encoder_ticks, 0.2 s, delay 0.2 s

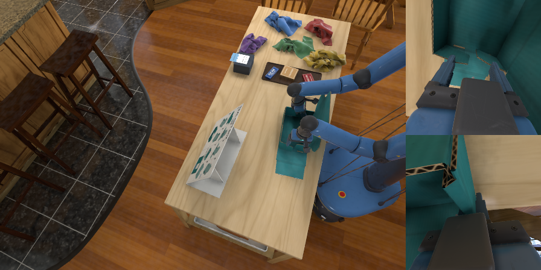R joints -12 25 59 7 -111 14, 464 -110 34, -46 1 -89, -3 -100 0, 14. L joints -11 13 90 3 -102 -76, 509 120 83, 0 -6 -100, -100 -4 0, 76. Torso joints 670. Base. Camera 769 807 1296, 17 -47 -87, -97 -22 -7
1913,2332,2722,2124,787,2211,14,1924,2200,3069,2085,883,1183,76,670,0,0,2048

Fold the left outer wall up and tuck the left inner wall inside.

1915,2336,2713,2119,785,2200,9,1923,2198,3056,2082,897,1181,76,669,0,0,2048
